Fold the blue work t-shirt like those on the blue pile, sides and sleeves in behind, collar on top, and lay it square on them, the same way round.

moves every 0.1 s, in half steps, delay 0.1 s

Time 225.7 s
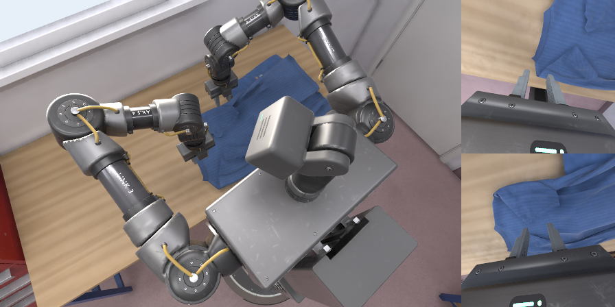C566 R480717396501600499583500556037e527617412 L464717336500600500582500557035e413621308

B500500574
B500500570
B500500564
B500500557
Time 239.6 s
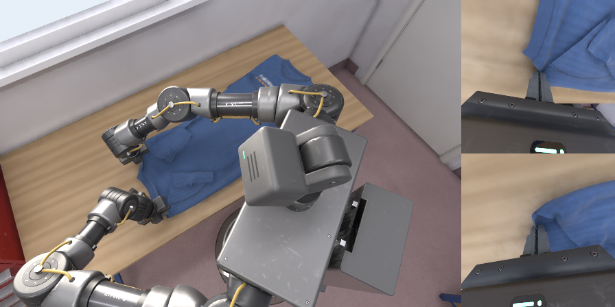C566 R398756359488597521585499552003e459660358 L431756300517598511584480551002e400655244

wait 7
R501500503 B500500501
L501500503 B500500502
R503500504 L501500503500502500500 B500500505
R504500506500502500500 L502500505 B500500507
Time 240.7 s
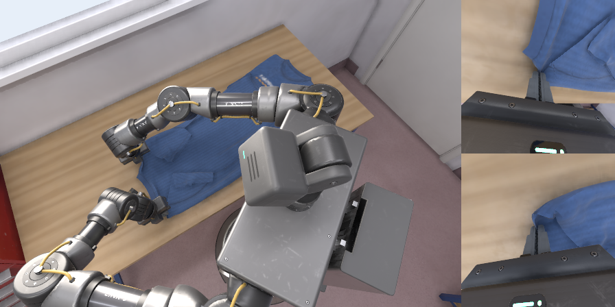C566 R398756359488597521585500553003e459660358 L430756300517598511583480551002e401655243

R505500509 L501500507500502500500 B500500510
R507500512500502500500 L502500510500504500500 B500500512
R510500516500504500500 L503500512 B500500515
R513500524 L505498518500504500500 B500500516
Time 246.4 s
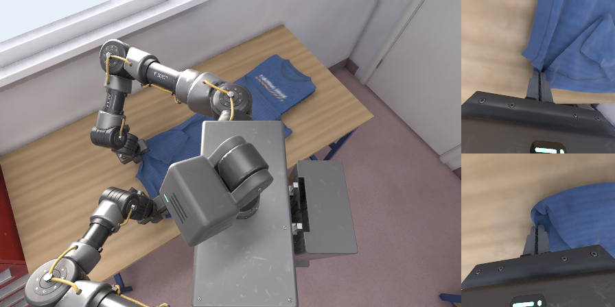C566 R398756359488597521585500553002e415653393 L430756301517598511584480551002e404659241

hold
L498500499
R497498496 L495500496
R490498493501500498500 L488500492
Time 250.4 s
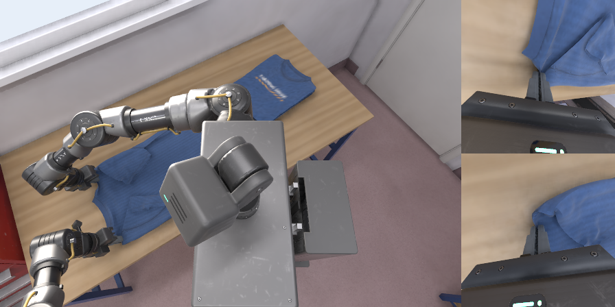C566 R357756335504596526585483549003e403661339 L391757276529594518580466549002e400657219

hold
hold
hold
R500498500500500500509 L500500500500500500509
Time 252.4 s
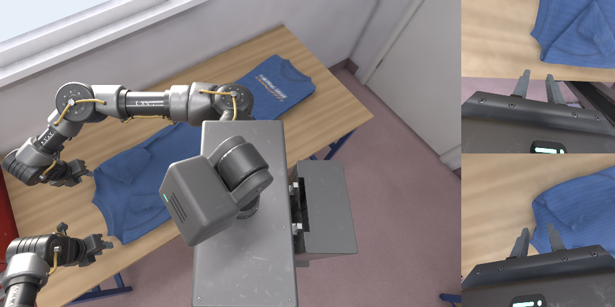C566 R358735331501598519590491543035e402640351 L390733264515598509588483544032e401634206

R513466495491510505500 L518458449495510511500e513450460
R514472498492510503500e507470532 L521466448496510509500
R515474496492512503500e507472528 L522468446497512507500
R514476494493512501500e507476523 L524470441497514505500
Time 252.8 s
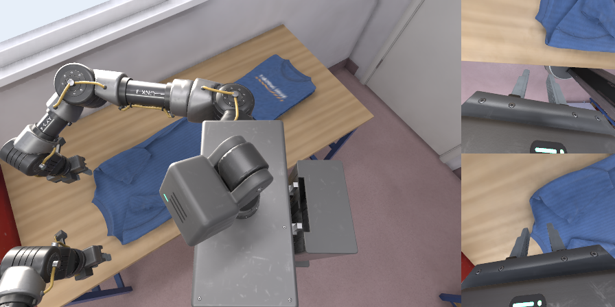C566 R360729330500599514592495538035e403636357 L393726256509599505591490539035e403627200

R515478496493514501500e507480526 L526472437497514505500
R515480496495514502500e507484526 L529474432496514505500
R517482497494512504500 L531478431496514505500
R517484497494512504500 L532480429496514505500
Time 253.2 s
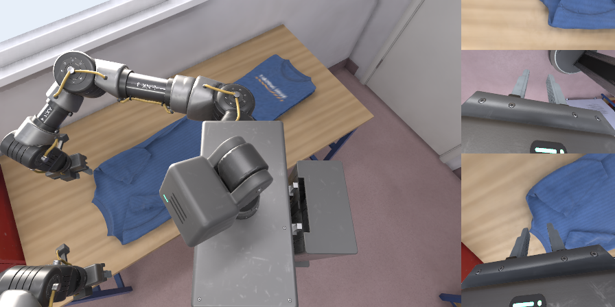C566 R363724329499600509596498529035e404631363 L398720242504600502595495530035e408619186

R514488498495512502500 L531484431497512505500
R512492497495510502500e506488516 L528488438497510505500
R510496498496508500500e505486509 L520494454498506504500
R507498499e505484504 L513498473497504501500
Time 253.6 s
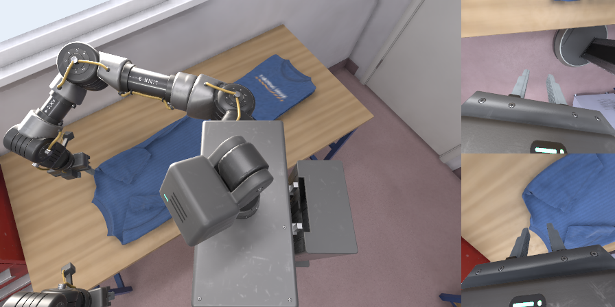C566 R366722329498600506597501522035e405630366 L403717230501600501597499523035e412617177

hold
hold
hold
hold
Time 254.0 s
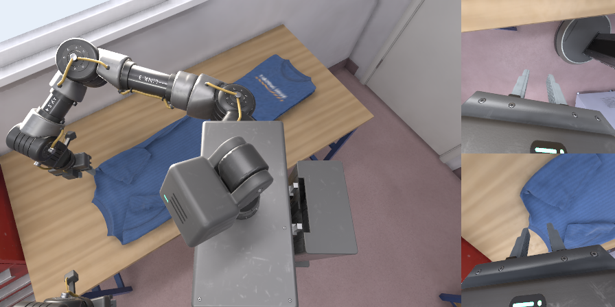C566 R367722329498600505598501520035e406628367 L405717227500600500598500521035e413617175

B500500499
B504500490
B512500473
R497502505 B520499455
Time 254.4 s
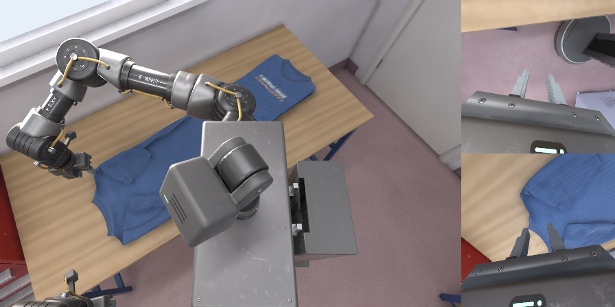C566 R367721331498600505598501519035e407628370 L403717229500600500598500519035e408617179

L492502507 B524499443
B526499439
L500498504500502500500 B525499443
B521499452
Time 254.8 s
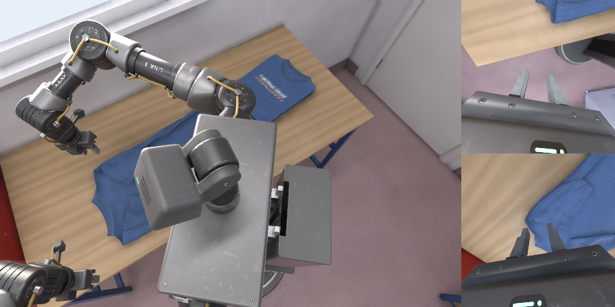C566 R367722357499600505600501502035e414628389 L385717250501600499600499503035e381617199

L504498495 B514499468
B506500486
R501498494 L503500493 B501500492
L503498493 B499500485
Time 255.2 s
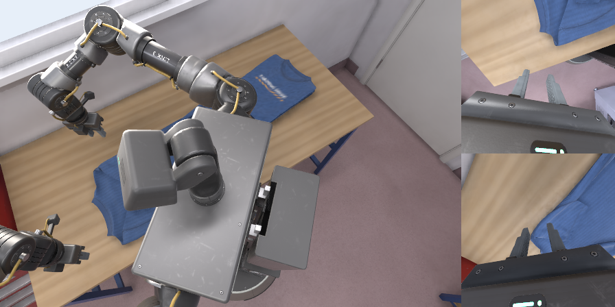C566 R369722368499600505600501494035e417628395 L378717260501600500600499494035e373617208

R503498499 B499500473
L499498506 B500500461
B500500452
B500500444
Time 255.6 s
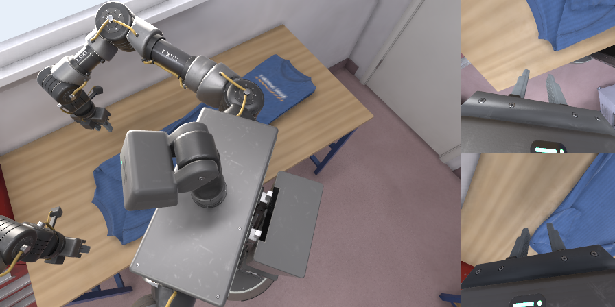C566 R376722376500600505599501487035e425628400 L378717268500600500599500486035e368617216

R502498501 B500500436
B500500429
L504500502 B500500425
L503500504 B500500423
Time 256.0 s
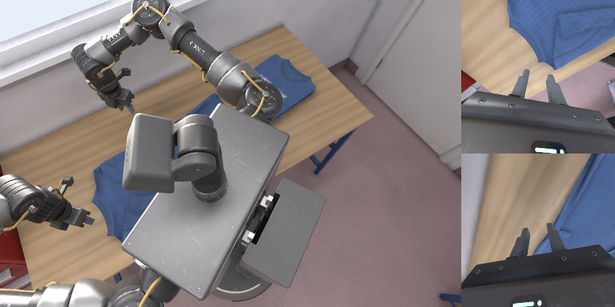C566 R396722398501600505595501468035e449628411 L377717291500600500595500468035e358617241

B500500420
R503500499 B500500421
B500500422
B500500426
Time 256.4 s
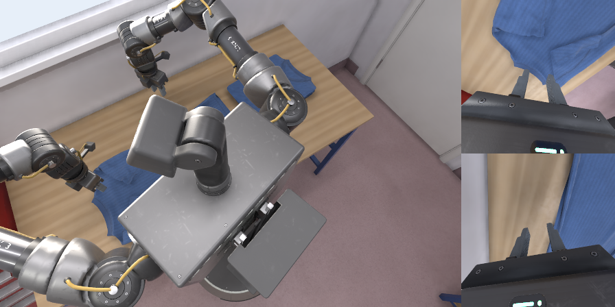C566 R430722421502600505583501445035e489628420 L384717322500600500583499444035e353617284

B500500429
B500500436
R498500499 B500500443
B500500452
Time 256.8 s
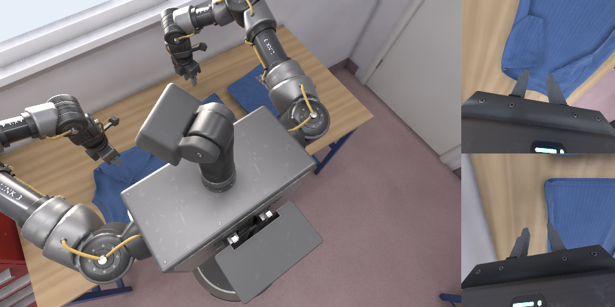C566 R457722430503600504572501430035e510628419 L394717342500600500572500430035e355617306

B500500461
R496498498 L497500496 B500500471
B500500483
R496498498 L497500496
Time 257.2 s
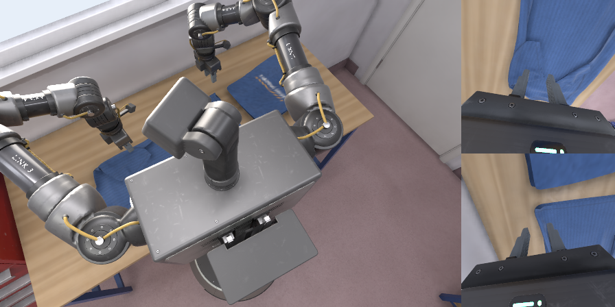C566 R475722434503600504563501422035e527628417 L402717354500600500563500422035e359617323

R496498498
hold
R500500500 L500500500500498500500
hold
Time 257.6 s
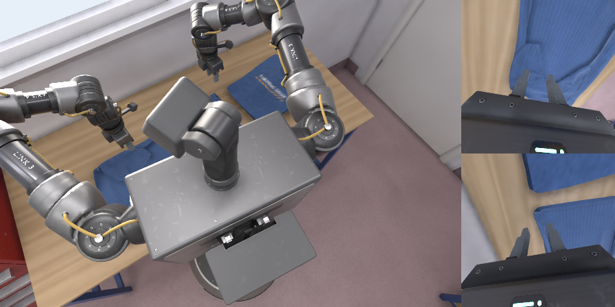C566 R476722434503600504562501421035e528628416 L402717355500600500562500421035e359617324

hold
hold
hold
B500500502
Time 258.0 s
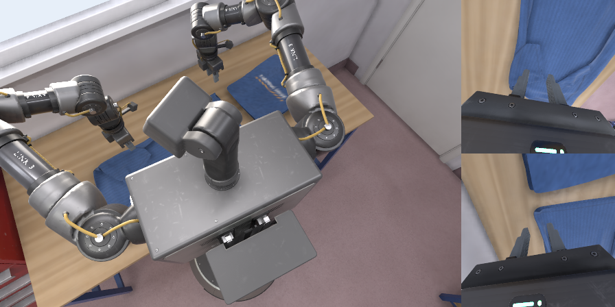C566 R476722434503600504562501422035e528628416 L402717355500600500562500422035e359617324

B500500512
B500500530
R496500498 L497500496 B500500547
R493498497 B500500555
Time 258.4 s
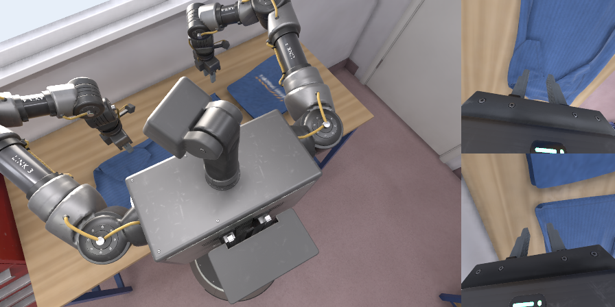C566 R468722433503600504566501425035e517628418 L399717350500600499567500426035e356617313

B500500554
B500500543
B500500526
L505498504
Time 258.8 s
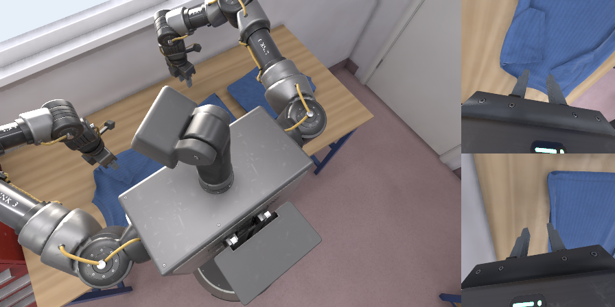C566 R445722426503600505577501436035e499628419 L389717334500600500577500436035e353617295

R507502503 L504498506
L503500504
R500500500
hold
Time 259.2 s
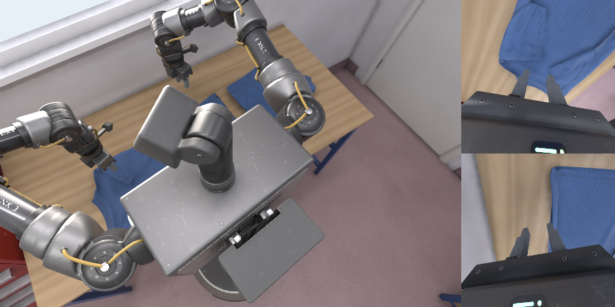C566 R445722427502600504577501436035e500628420 L389717334500600499577500436035e353617295

hold
hold
hold
R504502500 L503500499500502500500
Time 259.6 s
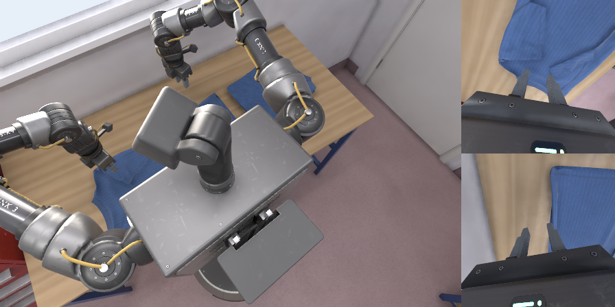C566 R445722427502600504577501436035e500628420 L389717334500600500577500436035e353617295

R508504502500502500500 L504500495500506500500
R514506503498504499500 L509500491500510500500
R521510503498506499500 L513502486500514500500
R529514505497508501500 L518504482500520500500
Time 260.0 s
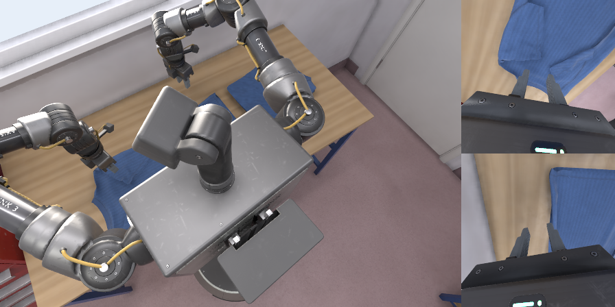C566 R447723427503600504576500434035e502629421 L390717333500600500574500433035e353617295

R533518505497510501500 L521508479500524500497
R537522507496510500500 L525512476500526500500
R537526507496510500500 L527516473500528500500
R536528509496512500500 L527520473500530500500
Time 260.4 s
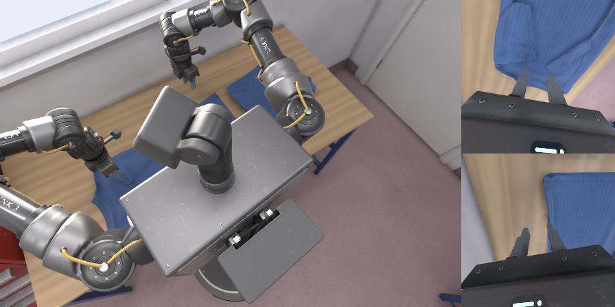C566 R454726428503600501571499430035e508632424 L395719329500600500562500422035e354618297

R534528508498512499500 L527522471500530500500
R533530505496512498500 L527524471500530500500
R530530506496510500500 L527528471500528500500
R528530507496510500500 L527530471500528500500e506524525
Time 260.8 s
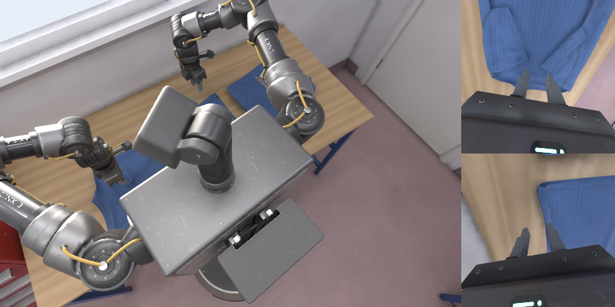C566 R460732430503600499565497424035e513636426 L400723323500600500545500411032e354622300

R528532507497512501500 L527532471500530500500e504528524
R525532508497512501500 L527534473500530500500e507532528
R523532507497512501500 L526536470500530500500e508536529
R519530507498510499500 L525534472500526500500e515520534
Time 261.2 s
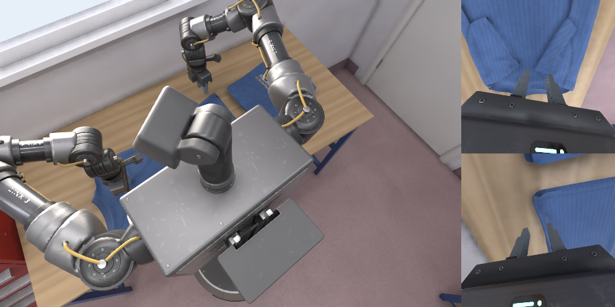C566 R465738431502600496560496420035e518641427 L405730318500600500526500404032e356629306

R517530506498508499500 L528534474499526497500e551468560
R515532505498506499500 L523534476500524500497e585434586
R517534506498506499500 L519538476500524500500e583462580
R517534506498506499500 L518542477500522500500e547512554
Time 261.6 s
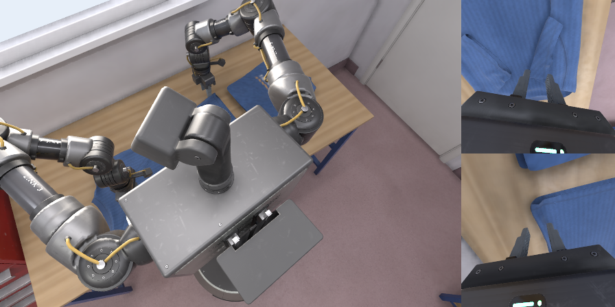C566 R468744432503600495556494417035e519644428 L409736313500600500511500401032e364624316

R512528503499506497500 L517542479500520500500e510550529
R504520502 L511534481500516500500e492556512
R500514500500504500500 L509524486501510498500e488546501
R503510499500502500500 L506516492500506500500e487534496
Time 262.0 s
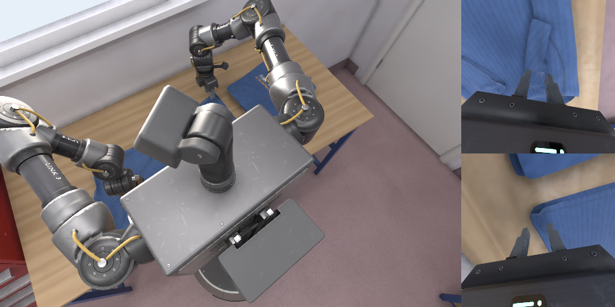C566 R470749433504600494552493415035e519648428 L412743309500600500498500400029e370630323

Le496516500
hold
hold
hold
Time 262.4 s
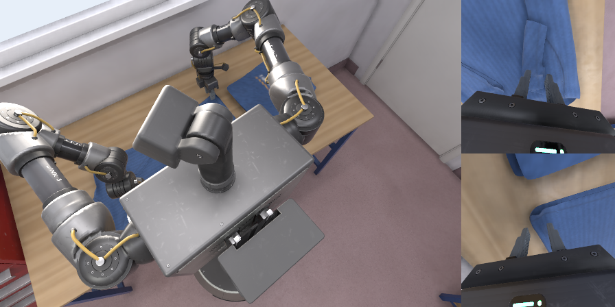C566 R471751433504600494552493415035e519649428 L413745308500600500495500400029e369634323

hold
hold
R500502500 L502502501
R500504500 L503506504e490516493
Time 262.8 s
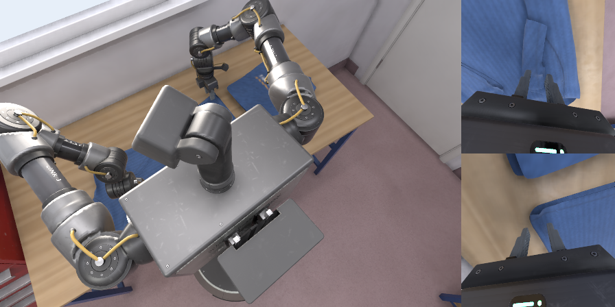C566 R471751433504600494552493415035e519649428 L413745308500600500495500400029e369634323

R500508500 L505512507500498500500e491526496
R500512500 L508518511e491528496
R500514500 L509522513500498500500e497532501
R502518501 L507524512500498500500e495536497
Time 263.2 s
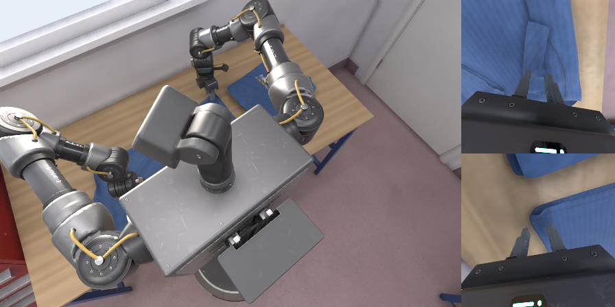C566 R470752433504600494552493415035e518650428 L414748309500600500496500400029e368640323

R502514501 L506522510500496500500e494536495
R500516500e498508499 L505524507e492536494
R500514500e496504498 L505524507e495538493
R500512500 L504522506e490536493
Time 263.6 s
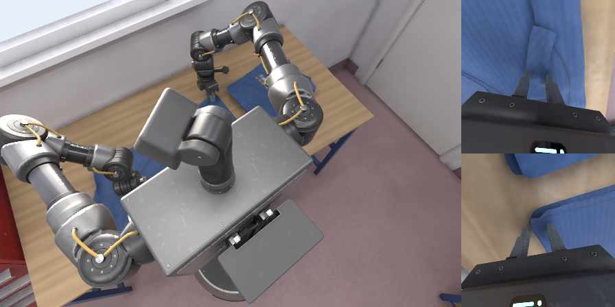C566 R471755433504600494552493415035e518652427 L416753311500600499498499400029e366646322

R503512499 L503522504e490538488
R500506500 L502512501500498500500e491524491
L502506501
R500502500
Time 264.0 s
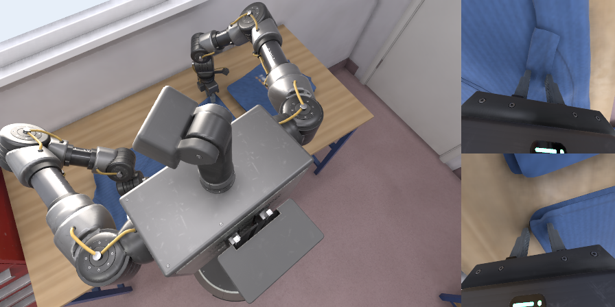C566 R471757433504600494552493415035e517653427 L416756312500600500498500400029e365651320

hold
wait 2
R498502499
R501504498 L500502500
R501506498 L500504500
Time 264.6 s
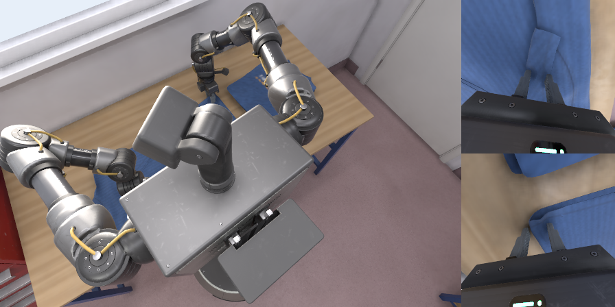C566 R471758433504600494552493415035e517653427 L416756312500600500499500400029e365652320

R501508498 L500506500
R500508500
R500508500 L498504499
R500508500 L498504499
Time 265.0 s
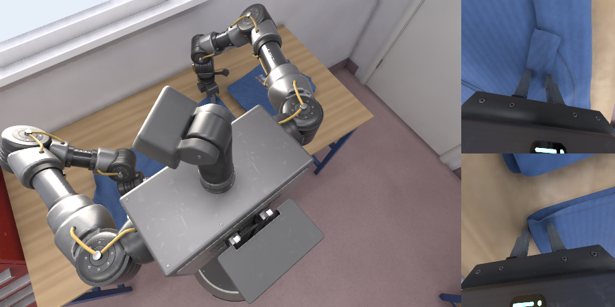C566 R471759433504600494552493415035e517654427 L416757312500600500499500400029e365653320

L500506500
hold
R500506500 L499502502
L499502502
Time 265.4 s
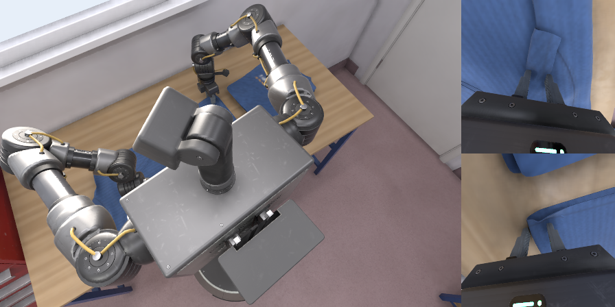C566 R471759433503600495552494415035e517654427 L416758312500600500499500400029e365653320

hold
L500504500
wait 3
R500506500500500500496 L499504502500500500496
R501506498
R502506496498500499492 L499504502500500500493
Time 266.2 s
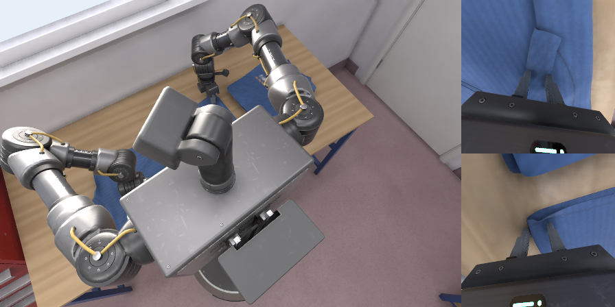C566 R471759433503600495552494415035e517654427 L416758312500600500499500400029e365654320

hold
R503506495498500499488 L500504504501500498497
hold
R503506493498500499484 L500504504500500500496
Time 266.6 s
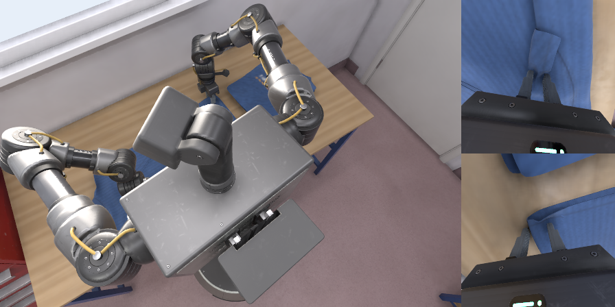C566 R471759433503600495552494415034e518654427 L416758312501600499499499400021e365654320

hold
R504506497498500499495 L500504504502500501496
R504506497
R504506497500500500497 L498504504500500500497
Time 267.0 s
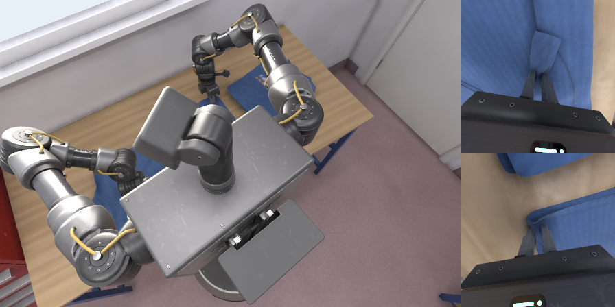C566 R471759432504600494552493415015e518654427 L416758313500600500498500400014e365654320

R504506497
R504506497500500500497 L499504506500500500497
hold
R504508497500500500495
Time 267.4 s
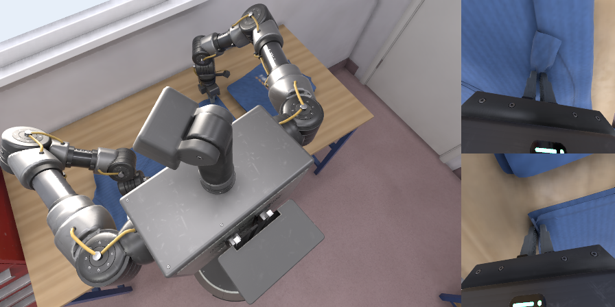C566 R472759431503600494552493415009e518654427 L416758313500600499498499400009e365653320

R504506497500500500495
R503508499 L499504506
hold
hold
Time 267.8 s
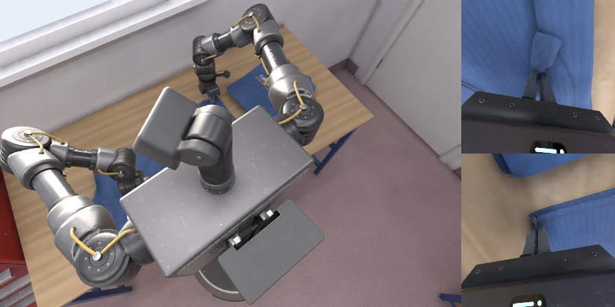C566 R472759431503600494552493415003e519654427 L416758313500600499498499400009e365653320

hold
R503506499
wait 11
L499500502500500500500
hold
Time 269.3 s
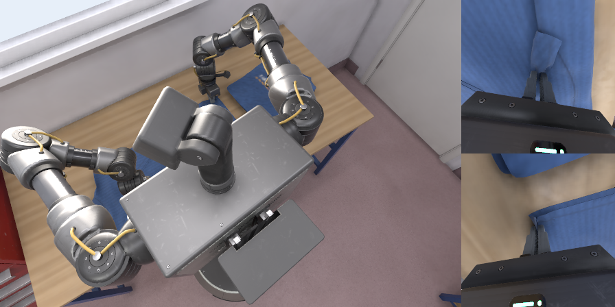C566 R472759430503600494552493415003e519654427 L416758313500600499498499400009e365653320

hold
L499502502500500500495
L500500500
hold
